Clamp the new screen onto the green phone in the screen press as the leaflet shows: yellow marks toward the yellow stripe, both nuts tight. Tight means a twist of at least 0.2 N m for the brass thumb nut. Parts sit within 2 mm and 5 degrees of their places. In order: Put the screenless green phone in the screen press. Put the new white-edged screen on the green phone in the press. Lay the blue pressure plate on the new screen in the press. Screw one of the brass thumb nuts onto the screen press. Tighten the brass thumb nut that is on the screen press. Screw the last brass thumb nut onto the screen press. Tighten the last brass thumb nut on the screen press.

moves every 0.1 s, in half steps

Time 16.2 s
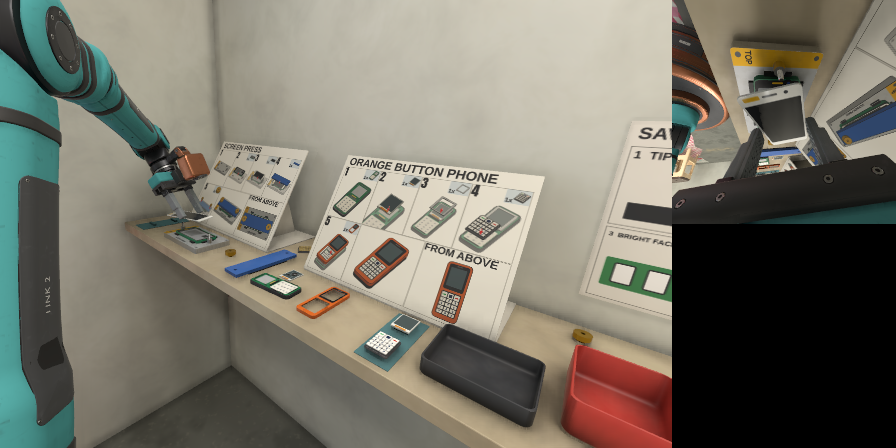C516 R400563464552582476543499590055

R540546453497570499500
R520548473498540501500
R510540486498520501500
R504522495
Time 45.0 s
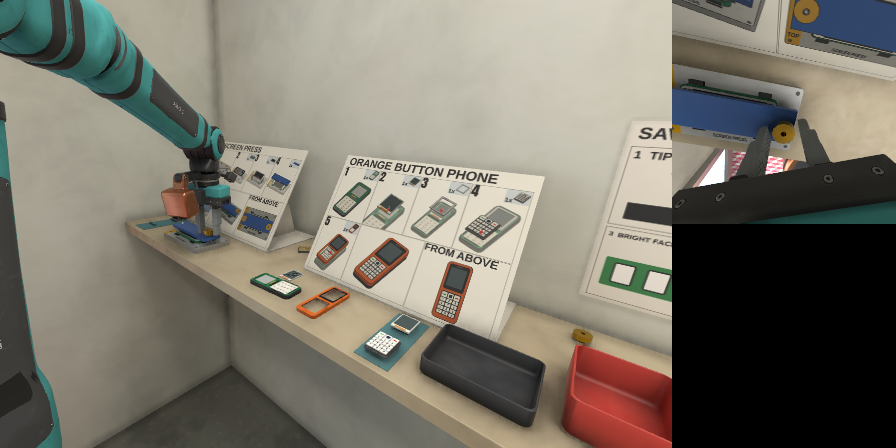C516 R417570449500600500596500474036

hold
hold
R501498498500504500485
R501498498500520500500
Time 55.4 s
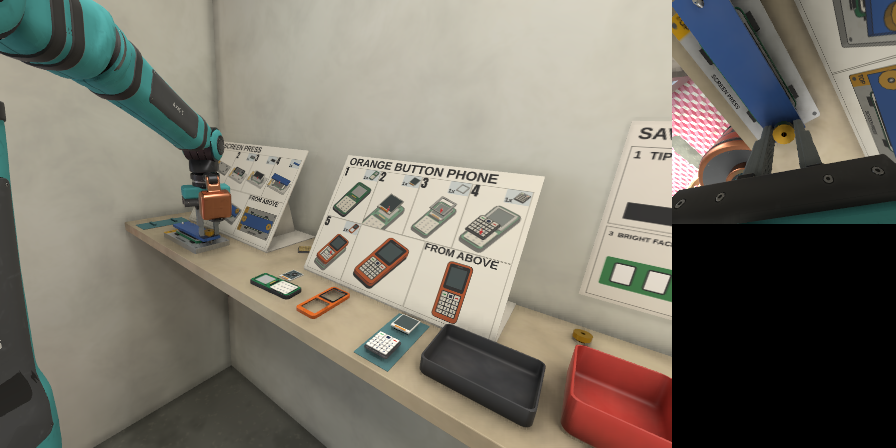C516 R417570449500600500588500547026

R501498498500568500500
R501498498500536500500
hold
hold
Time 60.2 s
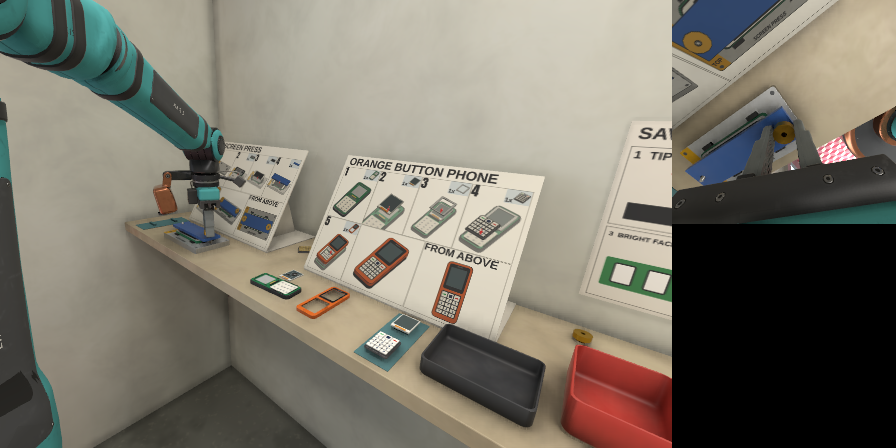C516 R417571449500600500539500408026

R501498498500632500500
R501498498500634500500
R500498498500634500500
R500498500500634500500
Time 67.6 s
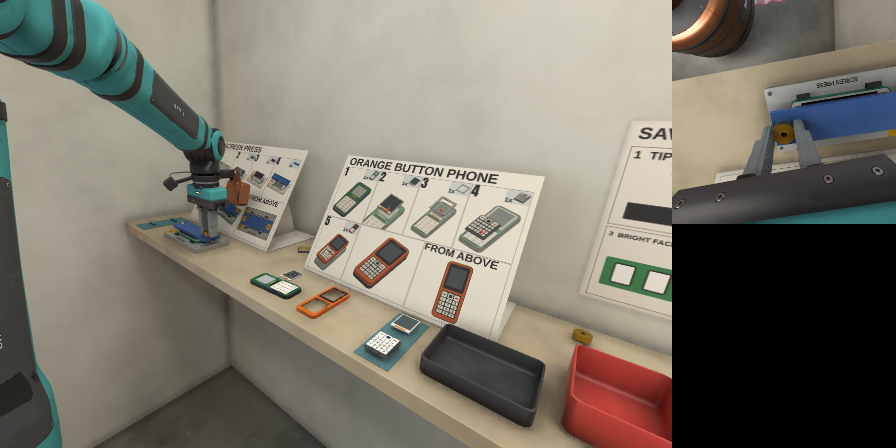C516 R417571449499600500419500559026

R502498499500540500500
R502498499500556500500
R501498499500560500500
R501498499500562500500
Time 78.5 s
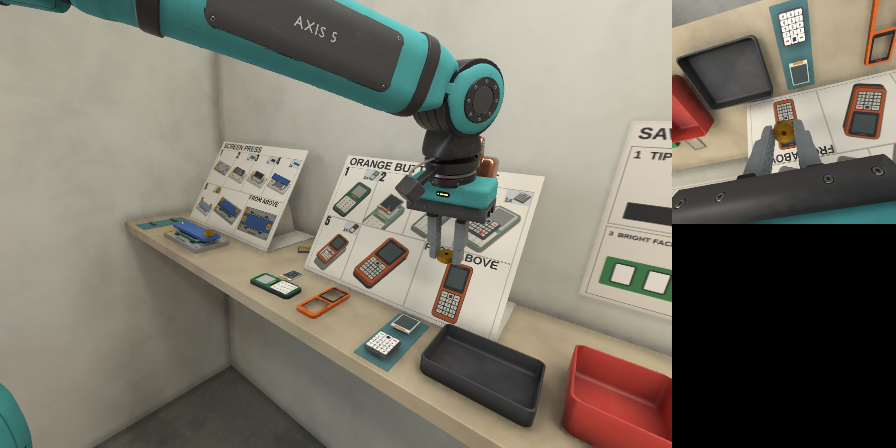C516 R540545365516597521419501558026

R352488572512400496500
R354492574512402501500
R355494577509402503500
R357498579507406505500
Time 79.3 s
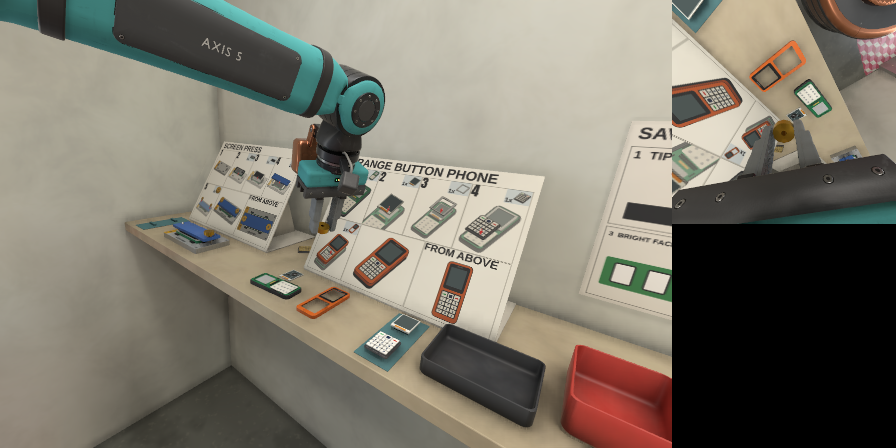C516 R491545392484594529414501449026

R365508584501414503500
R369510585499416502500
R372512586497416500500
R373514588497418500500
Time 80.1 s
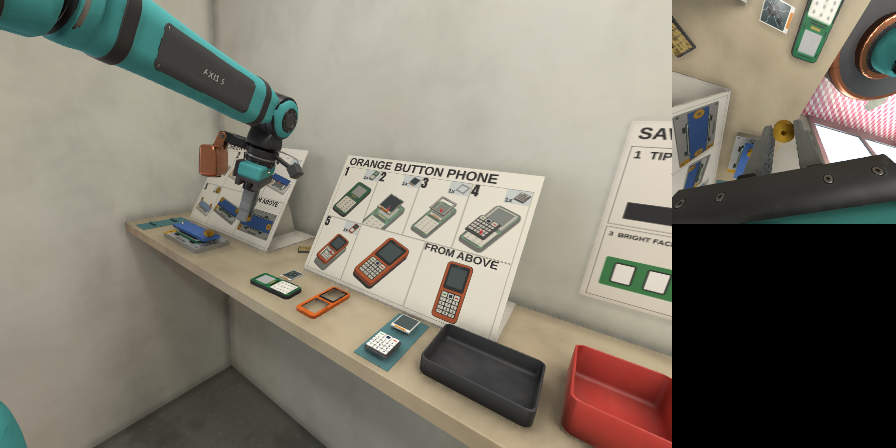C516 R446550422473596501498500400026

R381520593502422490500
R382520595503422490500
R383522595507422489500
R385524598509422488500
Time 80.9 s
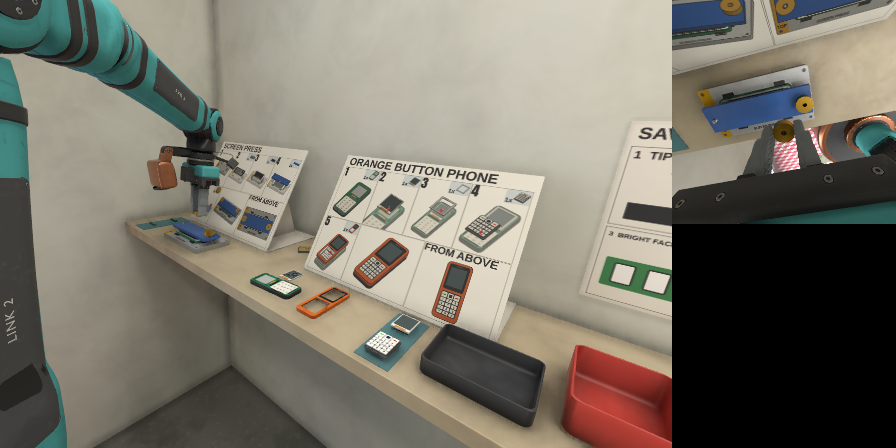C516 R406559456494599491580500441026

R394528592516430491500
R410528580515442494500
R430526564512456497500
R458524539508472499500
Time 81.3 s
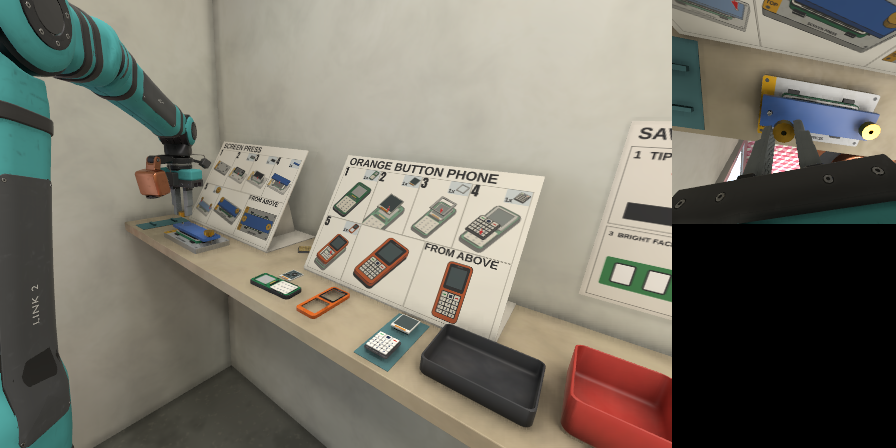C516 R390564470500600498597499474026

R478520520
R493512506
hold
hold
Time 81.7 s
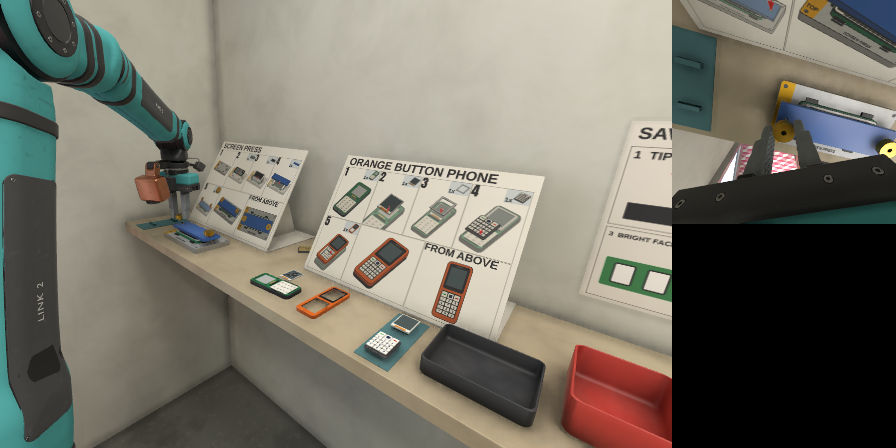C516 R387567473500600500598500480026

hold
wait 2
R504498497500498500500
R505498497
hold
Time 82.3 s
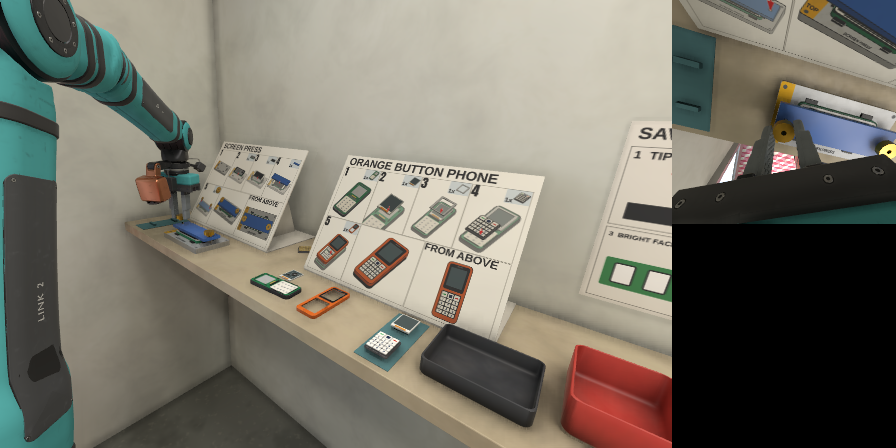C516 R387567473500600500598500481026

hold
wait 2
R502502500
R502506502
R502508502
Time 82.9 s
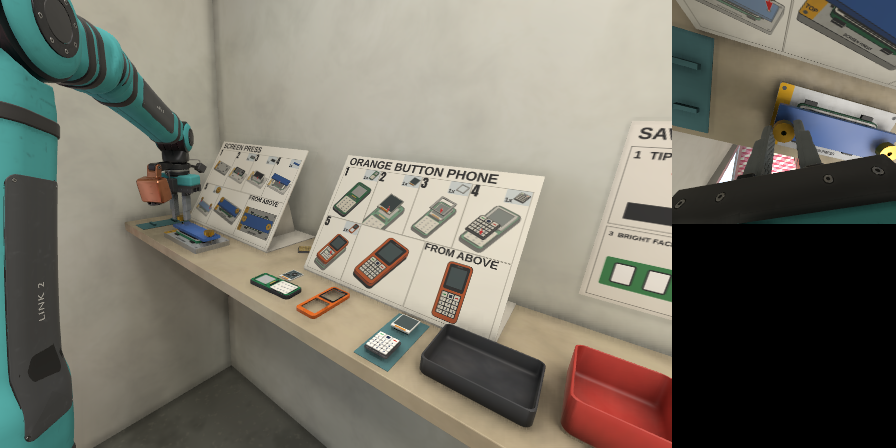C516 R388568473500600500598500481026

R502506500
R502504498
R502502498
R502502498
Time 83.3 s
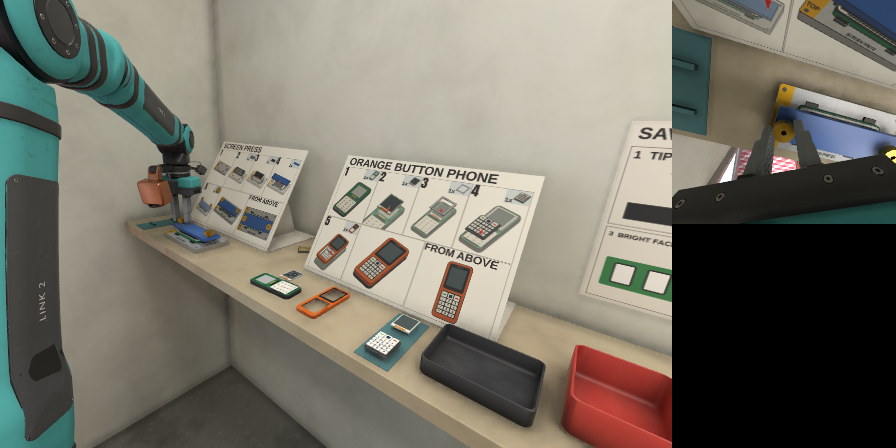C516 R388569473500600500598500481026

R502496498
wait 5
R502496498500520500500
R500496498500544500500
R500496498500582500500
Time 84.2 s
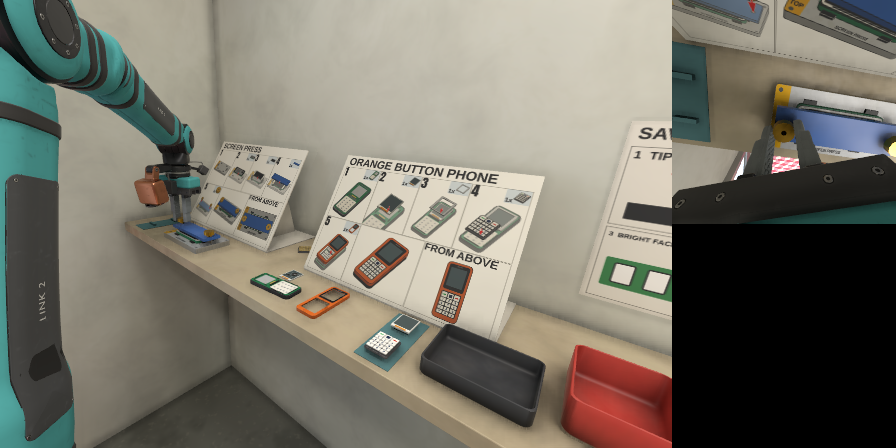C516 R388569473500600500596500471026

R499496498500610500500
R500496500500628500500
R500496500500634500500
R500496500500636500500
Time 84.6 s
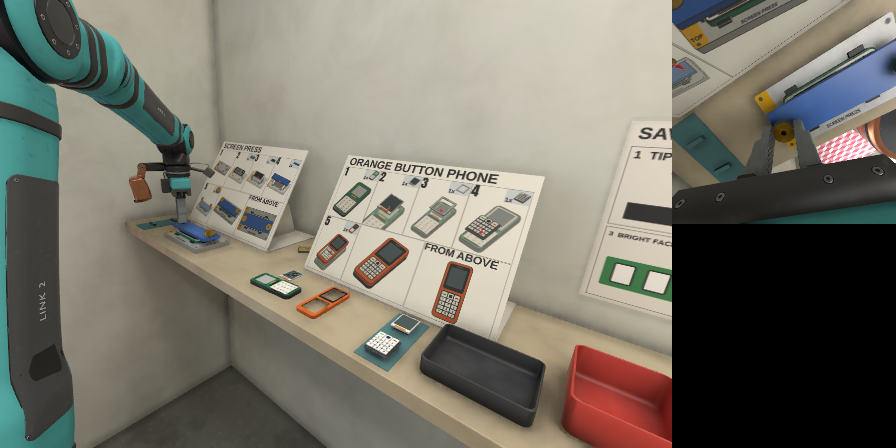C516 R388569473500600500544500410026

R500498500500638500500
R502498501500638500500
R502498500502638500500
R502498500502638500500
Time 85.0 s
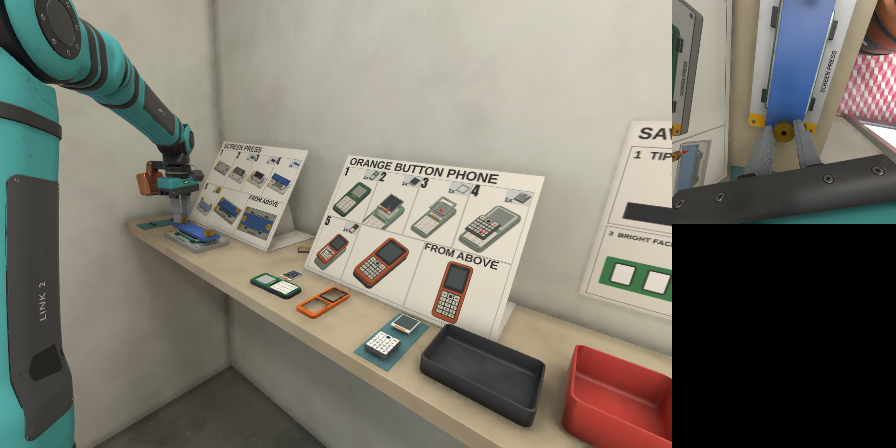C516 R388569473500600500463500407026

R502498499502638499500
R502498499500636500500
R503498500502636499500
R503498500501636498500
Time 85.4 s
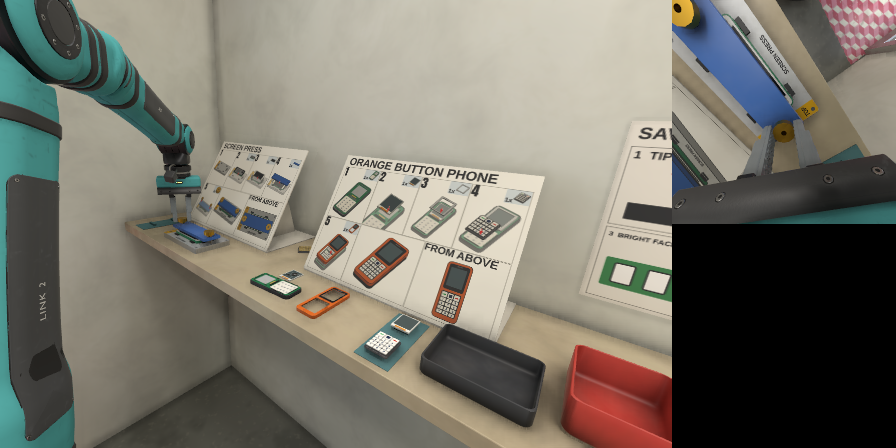C516 R388569473500600500406500465026

R503498499501638498500
R502498499500638500500
R502498498500638500500
R504498499500636498500
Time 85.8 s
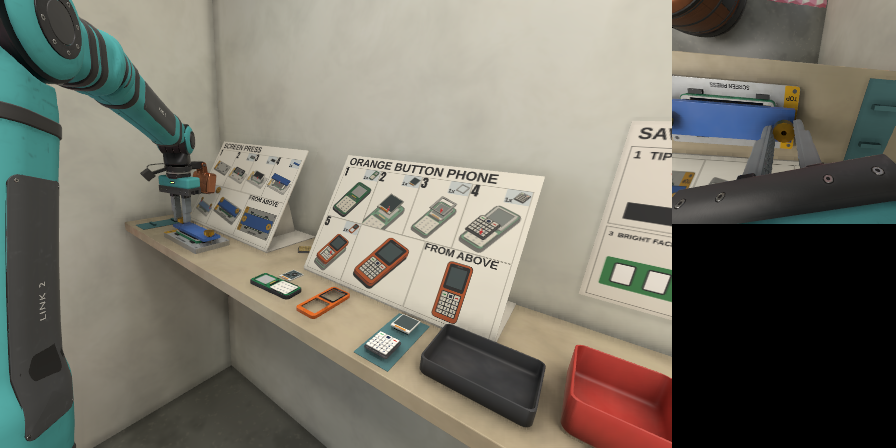C516 R388570473500600500411500546025

R504498499501636497500
R503498498502636499500
R503498497500638500500
R502498497500638500500
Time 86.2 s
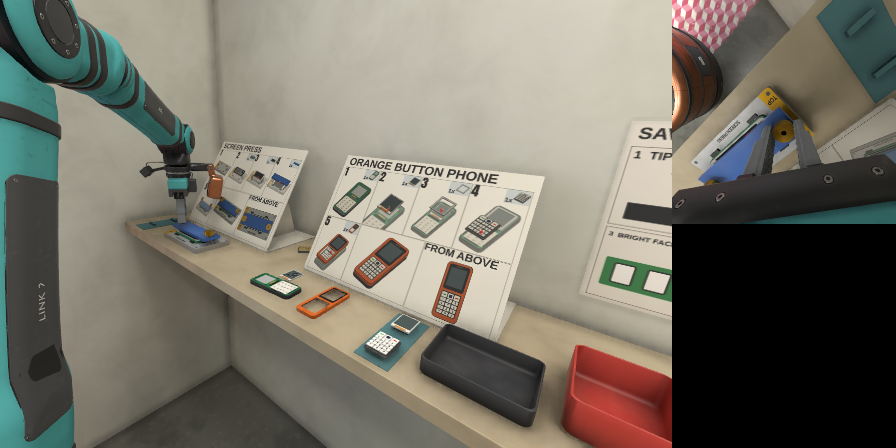C516 R388570473500600500475500597025

R503498497500638500500
R503498496500636500500
R502498498500636500500
R501498498500636500500
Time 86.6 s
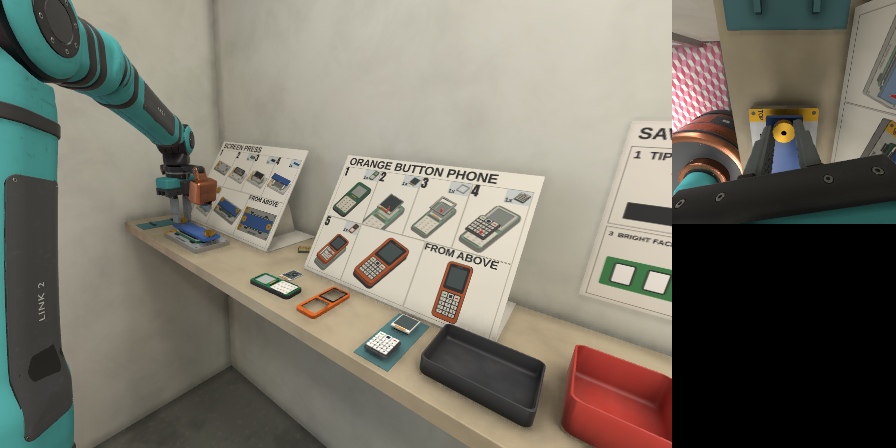C516 R388570473500600501555500584025

R501498497500620500500
R500498497500598500500
R501498498500560500500
R501498498500530500500
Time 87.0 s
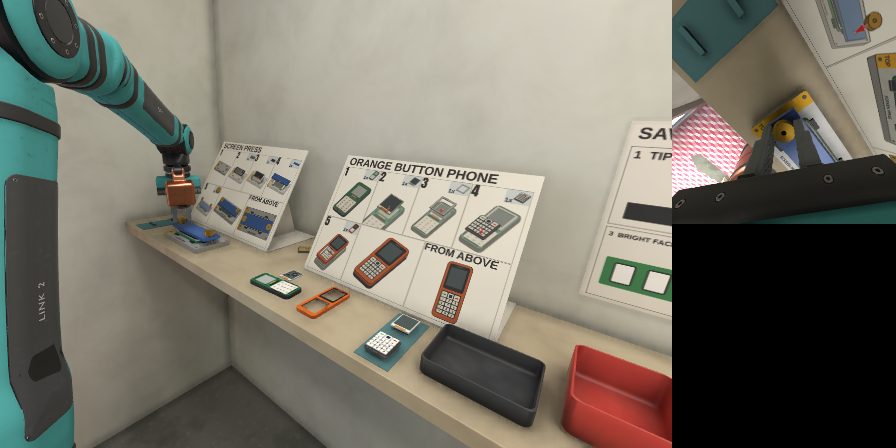C516 R388570473500600500590500543026

hold
hold
hold
R501498498500480500514
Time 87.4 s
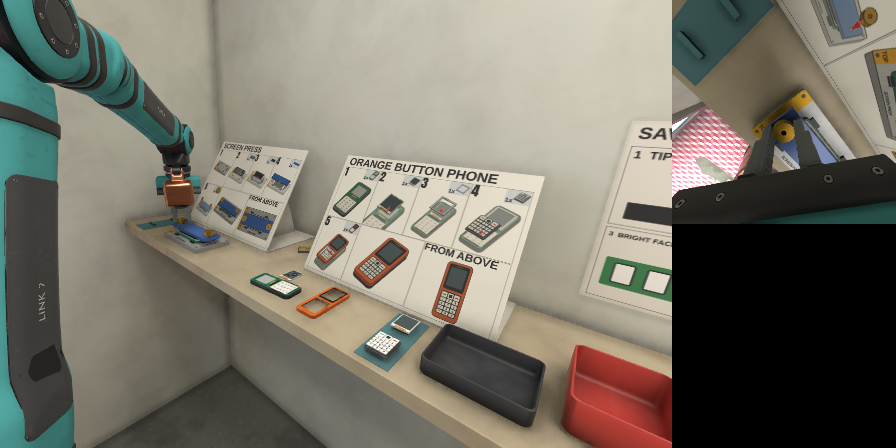C516 R388570473500600500591500542026

R501498498500456500511
R501498498500420500500
R501496498500392500500
R501496498500374500500
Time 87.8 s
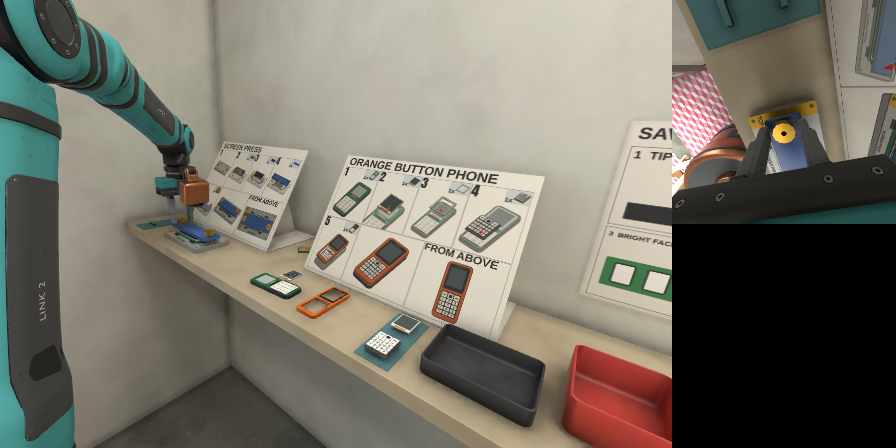C516 R388570473500600500560500580037

R501496499500368500500
R502498499500368500500
R501496497500366500500
R500496498502366500500
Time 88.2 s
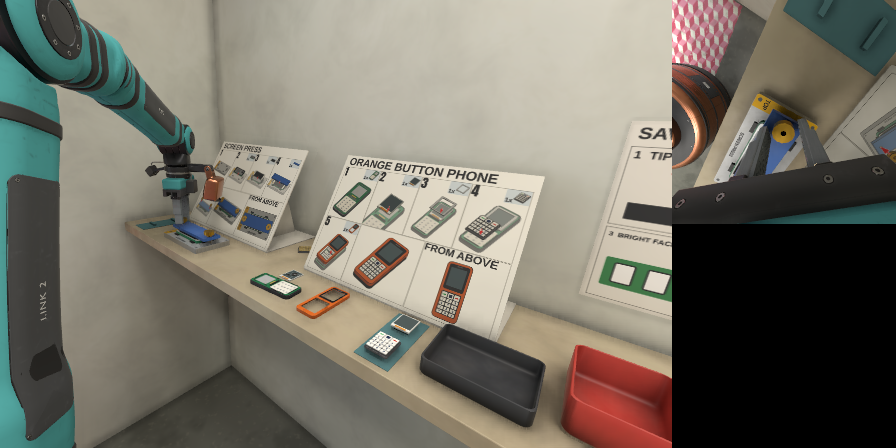C516 R388570473500600499483501599037

R500496498502366500500
R501496498502368501500
R501498498500368500500
R501498498500368500500
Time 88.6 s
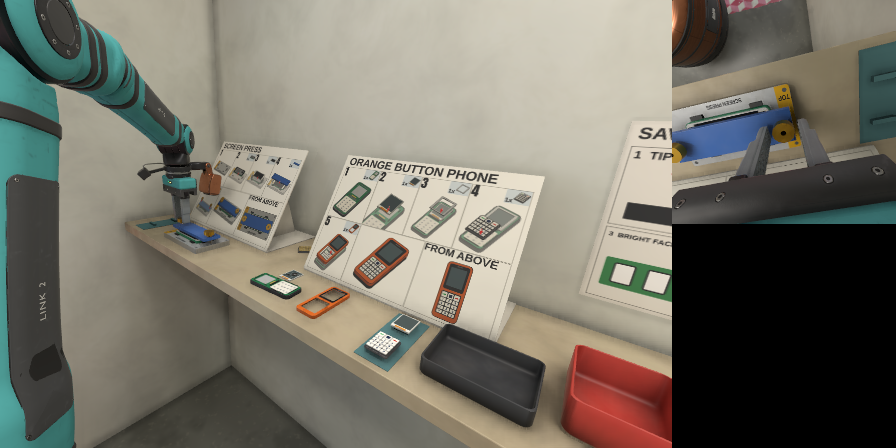C516 R388570473500600500417500556037

R502498499500366500500
R501496497500366500500
R501496498500366500500
R502496498500368500500
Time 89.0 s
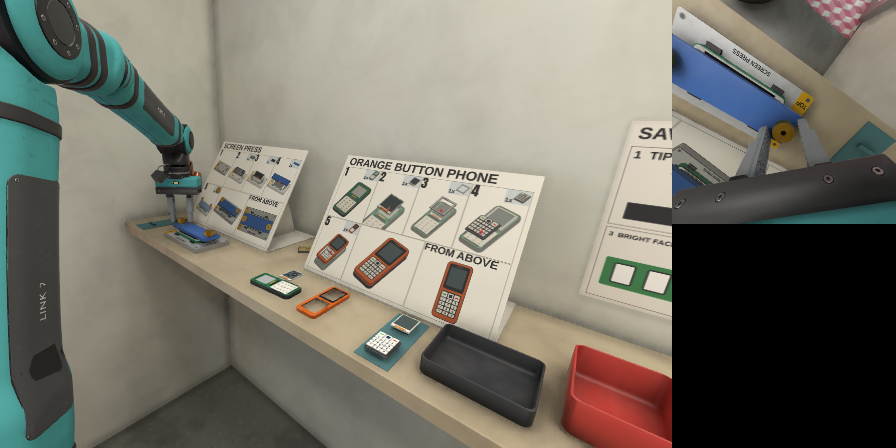C516 R388570473501600500402501478037

R502498498500368502500
R501498498499368502500
R501498498500366500500
R501496499500366500500
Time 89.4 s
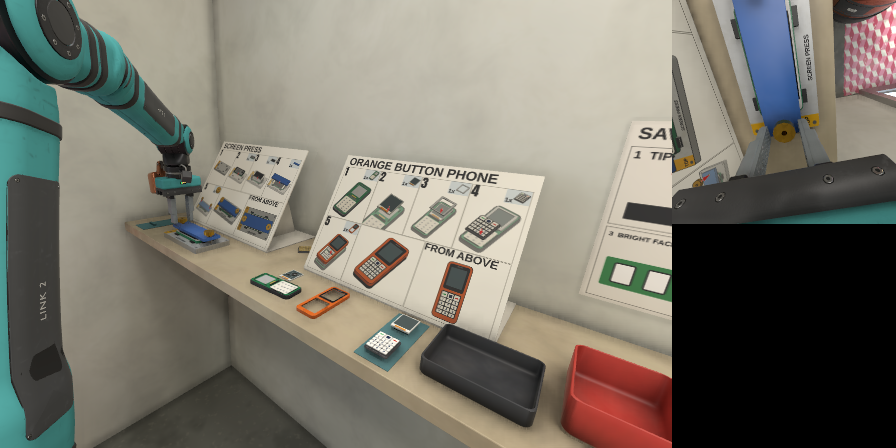C516 R388570473501600500449500414037

R500496497500366500500
R501496497500368500500
R501498498500368500500
R502498498500368500500
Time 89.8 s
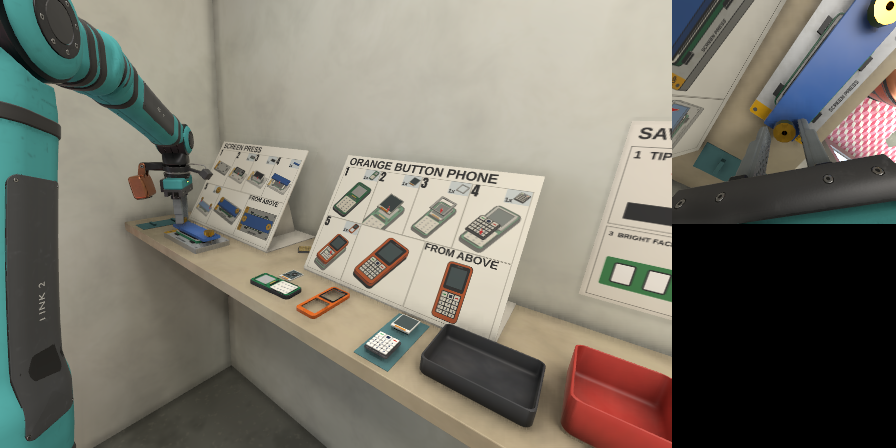C516 R388570473501600501527500404037

R502498498498366500500
R501496498498366499500
R501496498500366500500
R500496497500380500500
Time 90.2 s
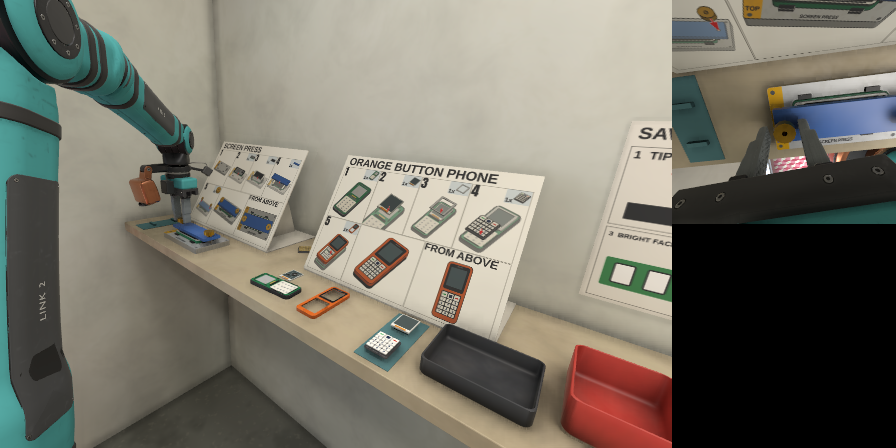C516 R388570473500600500588500453037

R501498497500400500500
R501498497500432500500
R501498498500464500500
hold
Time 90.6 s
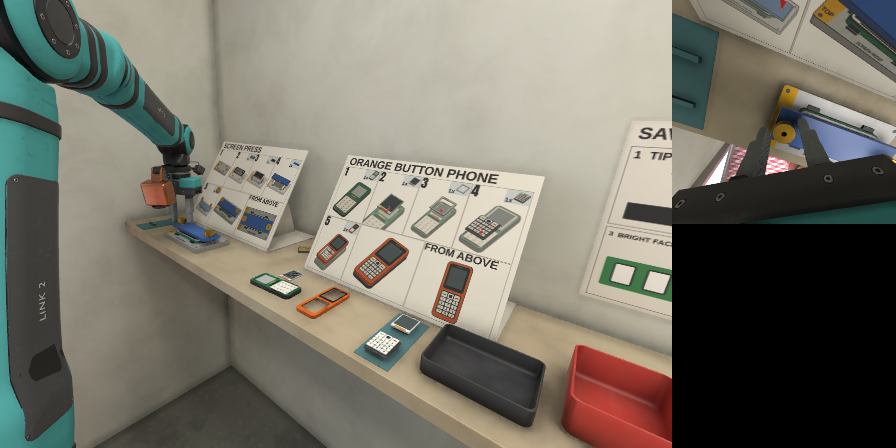C516 R388570473500600500600500491037

hold
hold
R500498498500520500485
R502498498500544500500
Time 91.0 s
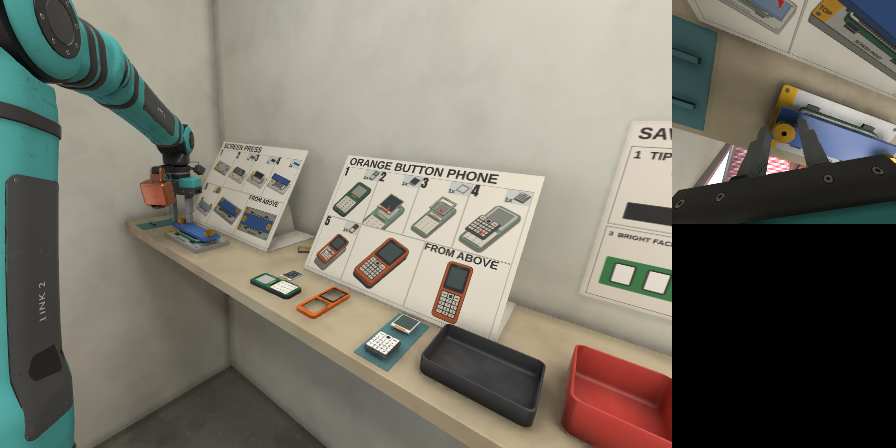C516 R388570473500600500599500485027

R502498498500580500500
R502496498500608500500
R501498497500626500500
R502498499500632500500
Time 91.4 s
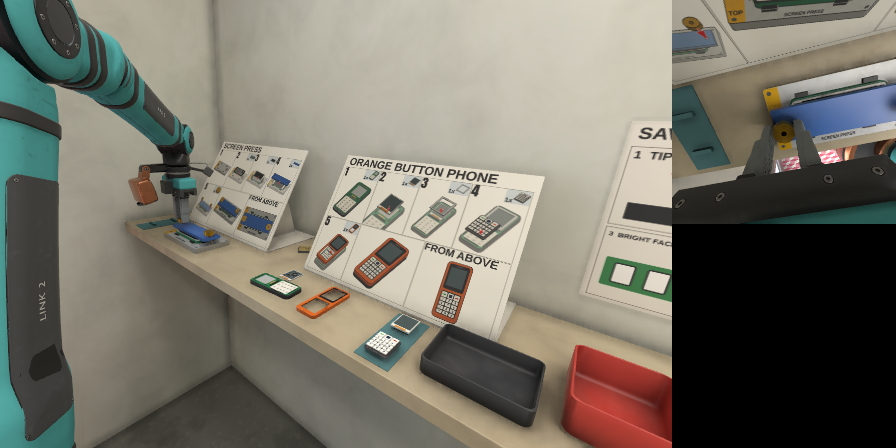C516 R388570473500600500570500429026

R502498499500634500500
R501498498500634500500
R501498498502634501500
R501498498502634501500
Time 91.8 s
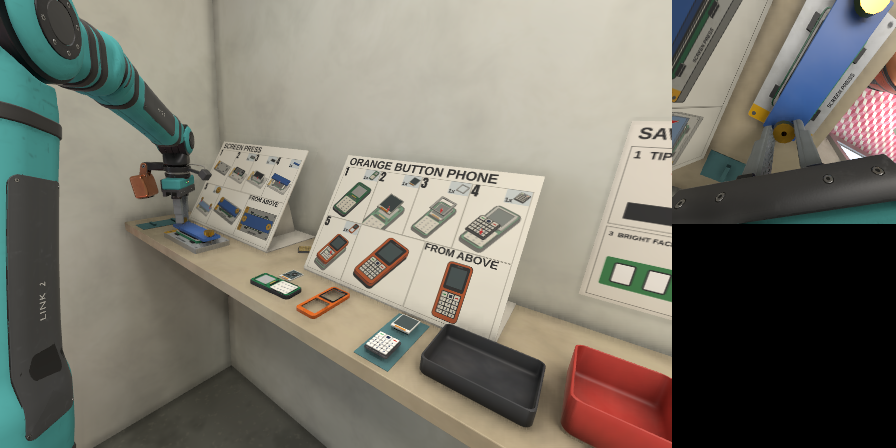C516 R388570473500600500497500400026

R500498498502634500500
R500498500502632500500
R500498500502632499500
R500498500502632499500
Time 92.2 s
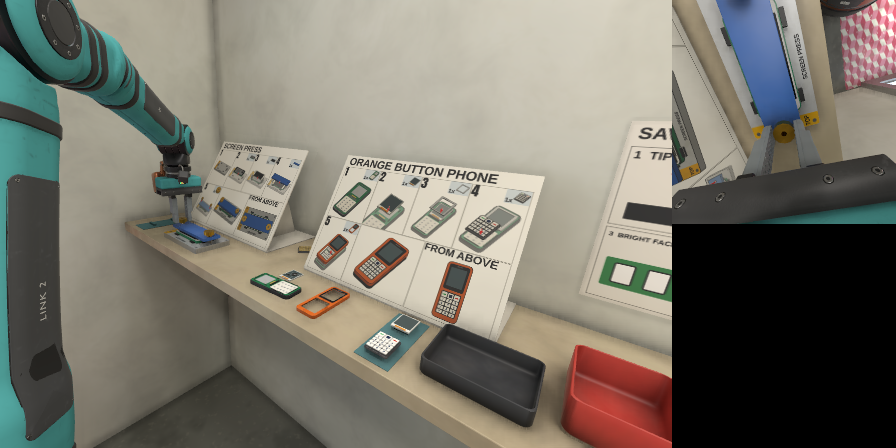C516 R388570473500600499425500434026

R500498500503634500500
R500498500503634500500
R500498500502634501500
R500498500502634500500
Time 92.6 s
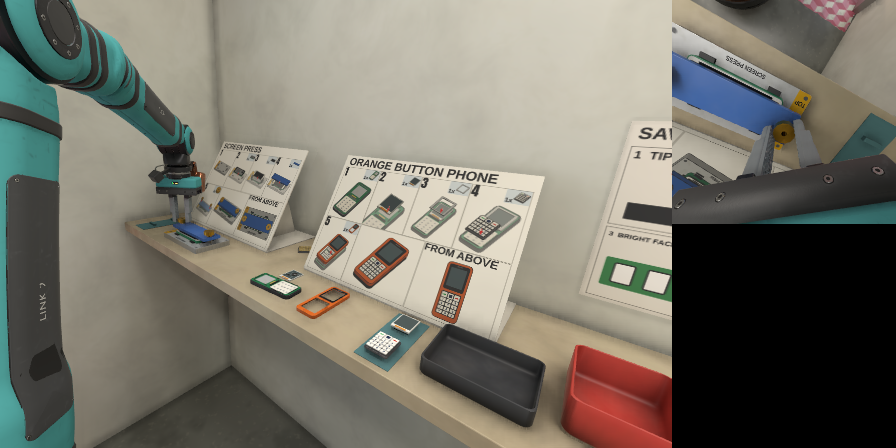C516 R388570473500600499400500509026

R502498500500634500500
R502498500500632500500
R502498499500632500500
R502498499502632499500
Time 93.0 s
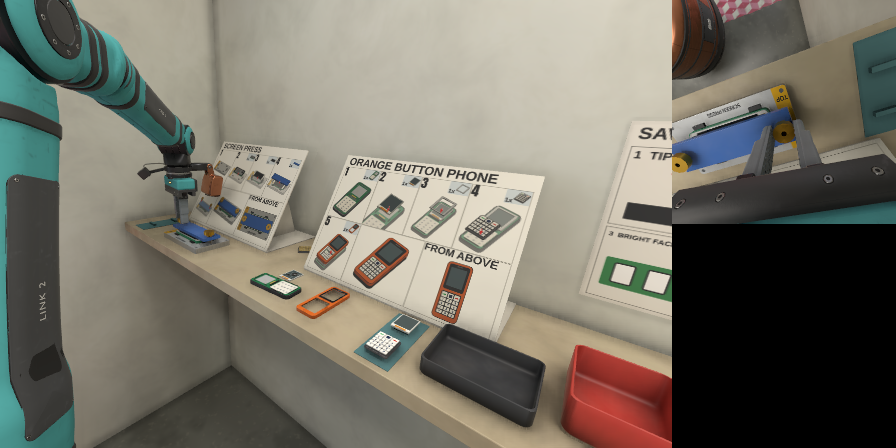C516 R388570473499600500438500578026

R501498499501634499500
R501498498501634498500
R501498498500634500500
R500498498500632500500
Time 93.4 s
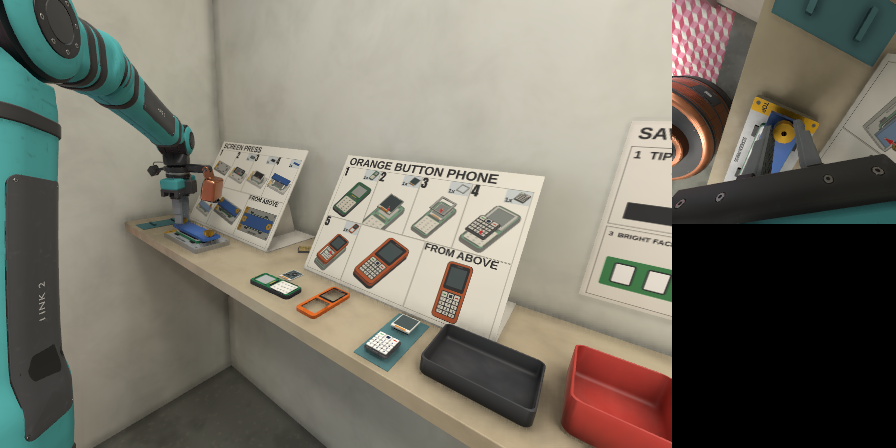C516 R388570473500600500514500599026

R502498500500632500500
R502498500500632500500
R502498499500622500500
R502498499500602500500
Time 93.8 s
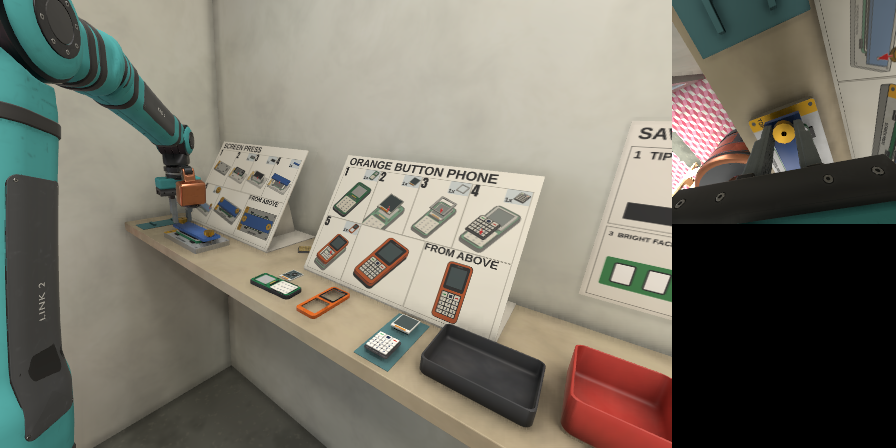C516 R388570473500600500579500561026

R501498499500568500500
R501498498500536500500
hold
hold
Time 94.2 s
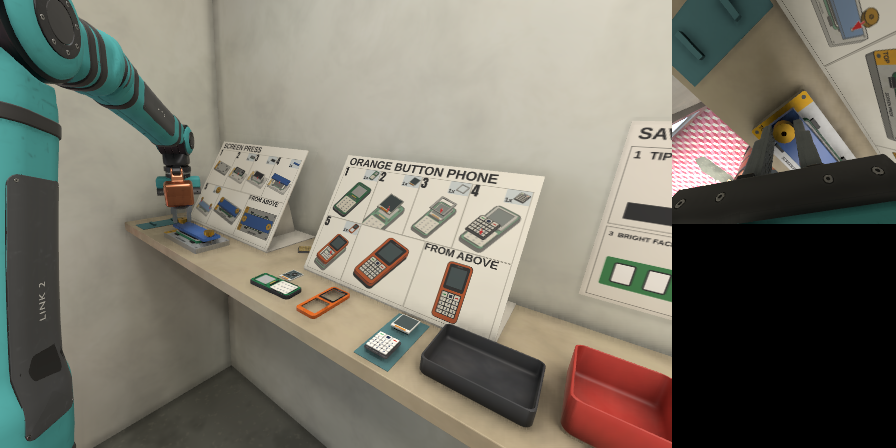C516 R388570473500600500591500541026

hold
R501498498500480500514
R501498498500456500510
R501498498500420500500
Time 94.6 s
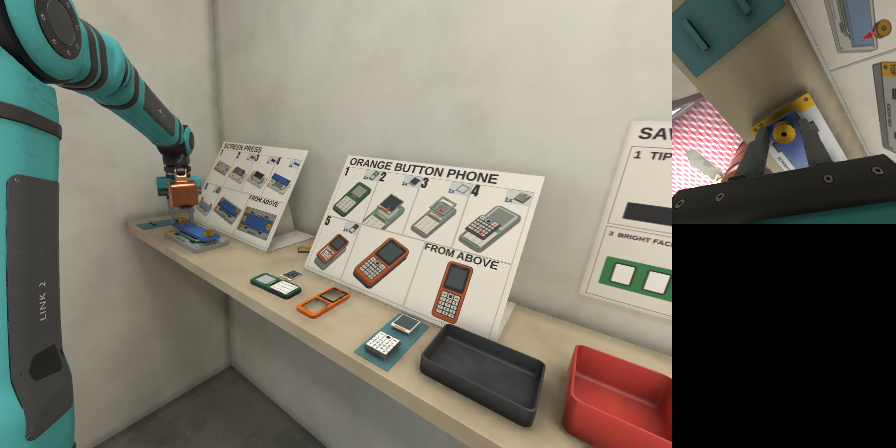C516 R388570473500600500583500555036

R501496498500392500500
R501496498500374500500
R501496499500368500500
R501496497500366500500
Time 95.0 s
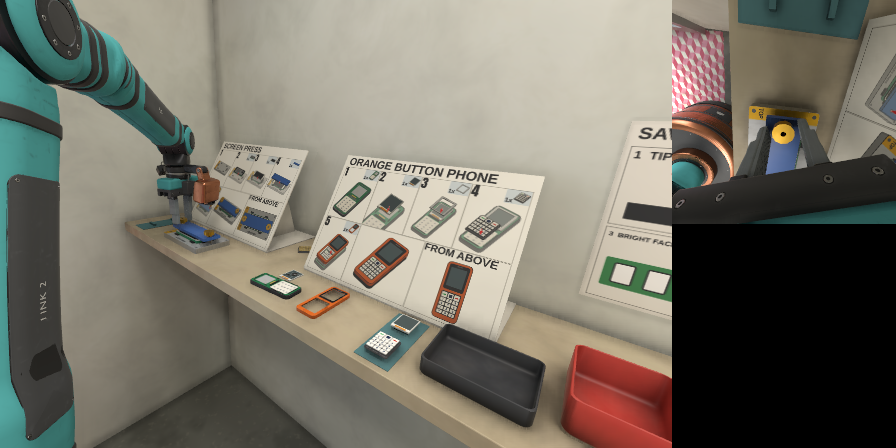C516 R388570473500600500524500597036

R501496497500366500500
R500496498502366500500
R500498498502368500500
R501498498502368501500
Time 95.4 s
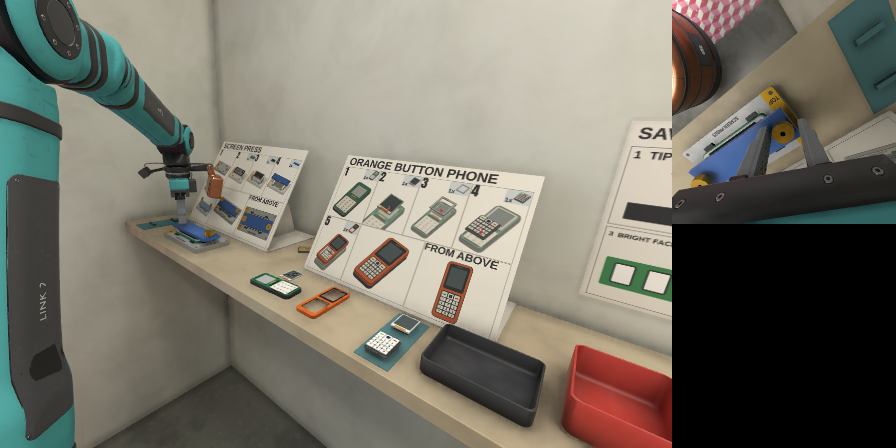C516 R388570473500600500446500584036

R502498496500368500500
R501496498500366500500
R500496497500366500500
R501496497500366500500
